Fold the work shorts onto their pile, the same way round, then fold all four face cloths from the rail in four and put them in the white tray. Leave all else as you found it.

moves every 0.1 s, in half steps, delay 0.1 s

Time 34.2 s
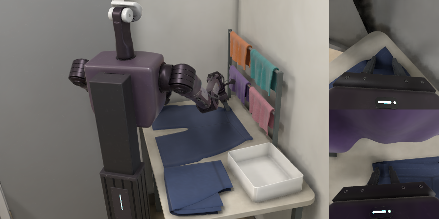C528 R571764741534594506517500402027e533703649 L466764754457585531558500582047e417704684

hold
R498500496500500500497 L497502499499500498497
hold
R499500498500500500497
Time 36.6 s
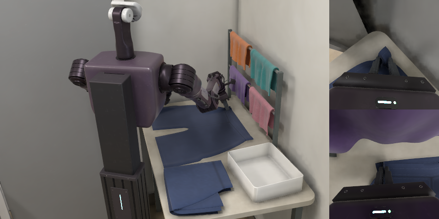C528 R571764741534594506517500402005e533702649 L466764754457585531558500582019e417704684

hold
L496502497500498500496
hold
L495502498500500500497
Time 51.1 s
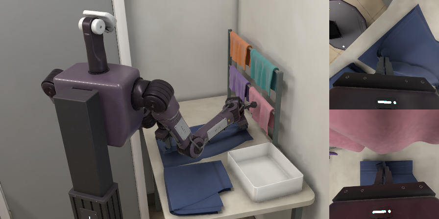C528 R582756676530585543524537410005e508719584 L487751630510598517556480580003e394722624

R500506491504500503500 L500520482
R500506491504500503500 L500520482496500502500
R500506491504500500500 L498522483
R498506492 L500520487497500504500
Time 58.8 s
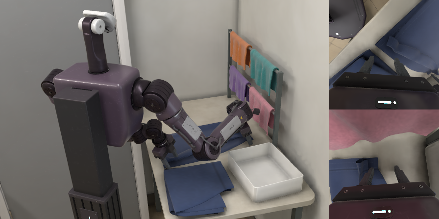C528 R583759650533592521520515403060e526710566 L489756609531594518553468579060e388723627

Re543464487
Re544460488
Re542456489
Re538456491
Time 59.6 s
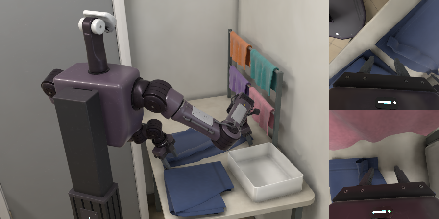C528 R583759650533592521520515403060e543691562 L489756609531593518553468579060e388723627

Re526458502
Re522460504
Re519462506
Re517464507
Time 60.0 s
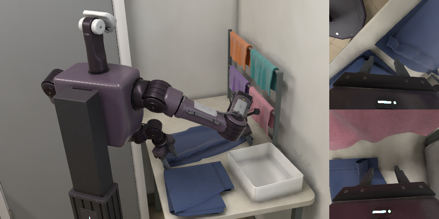C528 R583759650533592521520515403060e549682562 L489756609531593518553468579060e388723627

Re515466508
Re513468507
Re512468510
Re510470511
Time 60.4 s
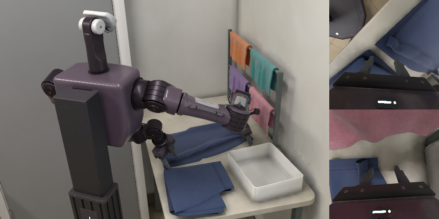C528 R583759650533592521520515403060e552674564 L489756609531593518553468579059e388723627

R496496500500500500540e508474511 L497498499
R491486500498496501500e506480508 L493494504e492502493
R482472500496492500500 L489488510e488504495
R476464501494488501500 L485484515502502499500e487502498
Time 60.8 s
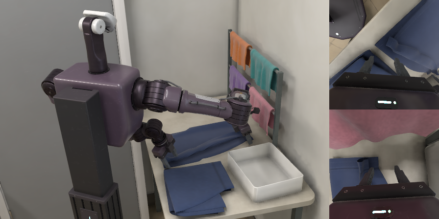C528 R582756651532592520523513404067e553669565 L489755610531593518553468579060e387723626

R476460501494488501500 L485484515
R474458502494486501500 L486484516501502497500
R474458502492486502500 L484482517501504497500
R472460503492484502500 L482480518502504499500
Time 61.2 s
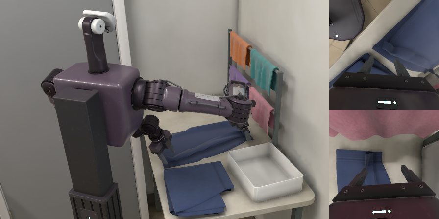C528 R577747651529594519533509406100e554667565 L486751614533593518554466577060e383723627

R471468504492482502500 L482480521502504499500
R469480505492482502500 L481480524502504499500
R469490505492480502500 L481480524502504499500
R471496504494476501500 L482482525504502498500
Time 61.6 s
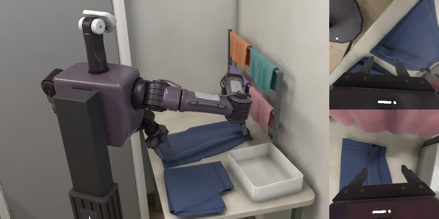C528 R570743652525595517546504411100e554667568 L482747619534592518556465575060e379724625

R470498502496474500500 L483484527504502498500
R470498502496474500500 L484486529504506498500
R470498502496472500500 L482488530502508499500
R469498505496470500500 L481490533504508503500
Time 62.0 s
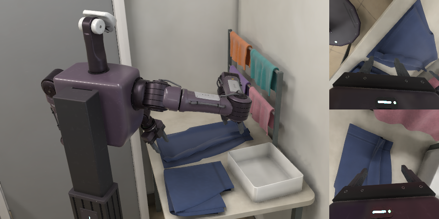C528 R564743653521596518564501423100e554667568 L478744625535592518559463572060e374724623

R469500505496470500500 L482490534505508504500
R469500505496472500500 L482492534506510503500
R469500505496470500500 L482492534506510503500
R469498505496470500500 L481492537505510504500
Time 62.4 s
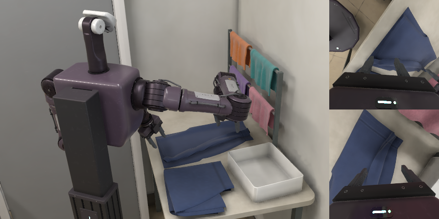C528 R558743655517597519580498440100e554668569 L475742633534592519565462566060e372725620

R468498503495470498500 L481490537505510506500
R470500502495470498500 L481492537507510505500
R471500504496468500500 L482492539506510503500
R471500506496468500500 L483492541505510504500
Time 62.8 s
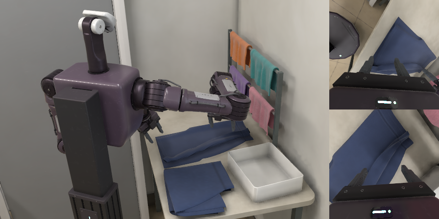C528 R551744656512597519592496460100e553668571 L471741642532592521572462559060e372725615

R471500504496470500500 L482492539505510504500
R471502504496472500500e500492518 L482494539505510504500
R471502504496470500500e501486520 L483494541507510505500
R472500503496470500500e500492518 L485494540507510505500
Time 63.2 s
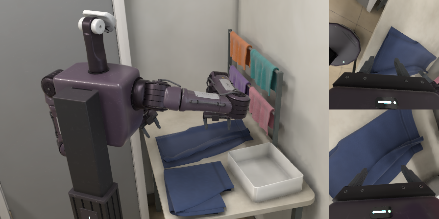C528 R545744657508598518598495483100e553667574 L468739651530593521578463551060e374726611

R472500503496472500500e500492521 L485494540505510504500
R472500503496474500500e500490521 L486496537505510504500
R472500503496474500500 L486496537506508503500
R472502503496474500500 L487496536506508503500
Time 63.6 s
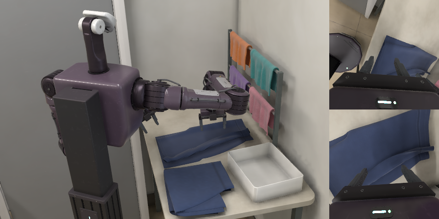C528 R540745658504599515600495504100e553665577 L465739660529593523582464544060e377726610

R474504502496476500500e498492522 L487496536504508503500
R474506502496478500500e499492519 L488496533504508503500
R475510504496478502500e497500520 L489496531504508503500
R476520501497478504500 L489496531505508504500
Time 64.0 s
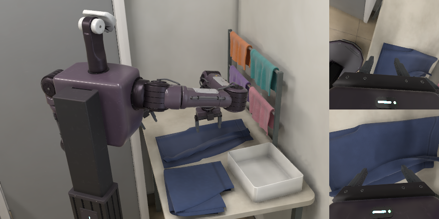C528 R534747659501599513597496523100e553665581 L463738668528593523586465537060e381726609

R479524502497480504500 L491498530505506504500
R480528501496482502500 L493498529504506503500
R480530501498484501500 L491498525503506501500
R482528500498486501500 L492498523503504501500
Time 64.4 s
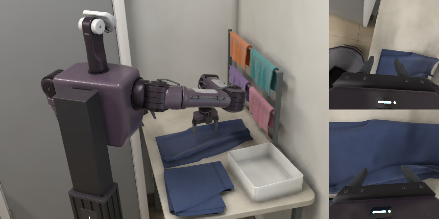C528 R530753660497599510593499536100e552667584 L461738674527593524588466532060e384726610

R484522499499488503500 L492500520504504503500
R488512499499492503500 L495498512
L497498504
R497498499
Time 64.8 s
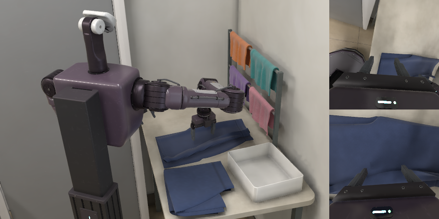C528 R528757660495599509591500542100e551668585 L461738677526593525590467530060e385725611

hold
hold
R497502499
R497508499
R499512498
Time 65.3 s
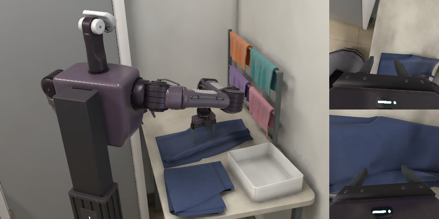C528 R528758660495599509591500542100e551669585 L461738677526593525589467530060e384725611

R499512498
R497512499
R497512499
R499510498
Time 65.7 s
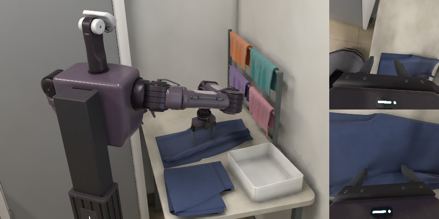C528 R528761660495599509591500542100e551670586 L461738677526593525589467530060e384725611

R498508496
R498506496
R498502496
R501498493
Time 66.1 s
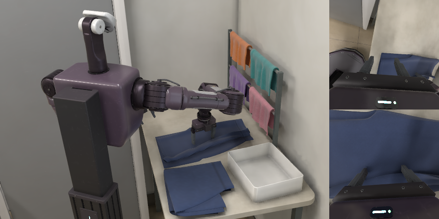C528 R529763659495599509591500542100e550671585 L461738677526593525589467530060e384725611

R501498488
R505498484
R508498480
R509498475
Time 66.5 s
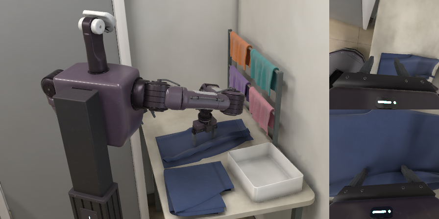C528 R530763656495599509591500542100e551670582 L461738677526593525589467530060e384725611

R510498472
R511498469
R510498468
R513498468
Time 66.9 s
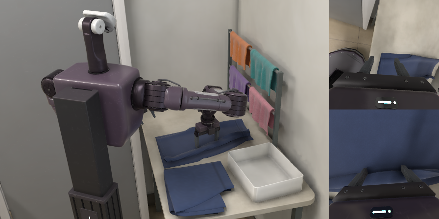C528 R533763650495599509591500542100e553668576 L461738677526593525589467530060e384725611

R511498469
R510498472
R508498473
R508498473
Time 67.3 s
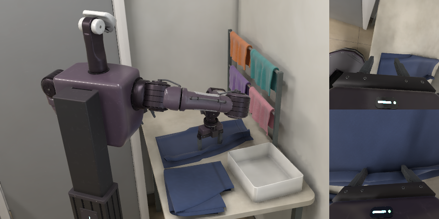C528 R536762644495599509591500542100e554667570 L461738677526593525589467530060e384725611

R508496473
R509496475
R509496475
R508496476
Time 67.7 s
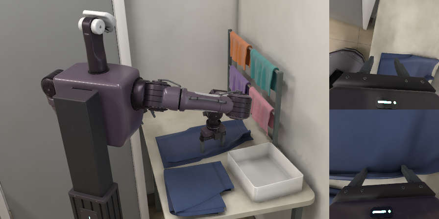C528 R538762638495599509591500542100e554665564 L461738677526593525589467530060e385725611

R508494477
R507494478
R507494478
R506492481
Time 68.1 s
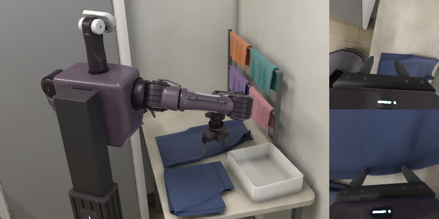C528 R540761633495599509591500542100e554662560 L461738677526593525589467530060e385725611

R506490481
R504490482
R505490484
R504490486
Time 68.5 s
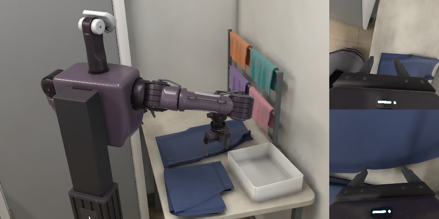C528 R542759630495599509591500542100e554660556 L461738677526593525589467530060e385725611

R504492486
hold
R498496496
hold
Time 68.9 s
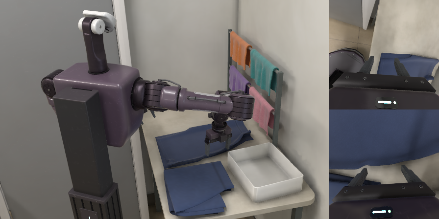C528 R543758628495599509591500542100e554659554 L461738677526593525589467530060e385725611

hold
R497488499499500498494
R495474498
R492466497
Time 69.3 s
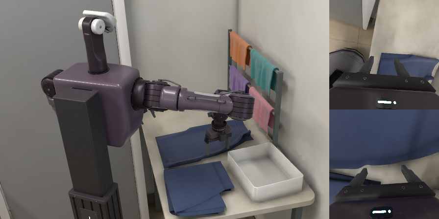C528 R542756628496600509591500542100e554659554 L461738677526593525589467530060e385725611

R487464498
R486464499502502499500
R481466499501506497494
R476468501497510495500
